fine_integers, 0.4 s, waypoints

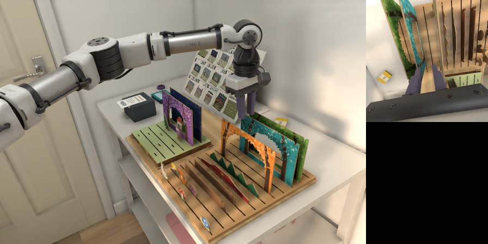R 894 42 190, 1 -1 -100, -100 -5 -1, 25. Base. Camera 408 -507 591, 39 77 -50, 86 -50 -9
89376,4209,18968,-22804,21586,-272,2535,0,0,0

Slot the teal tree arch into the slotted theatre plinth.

91168,2599,18809,-22386,22125,-109,2535,9,19,1
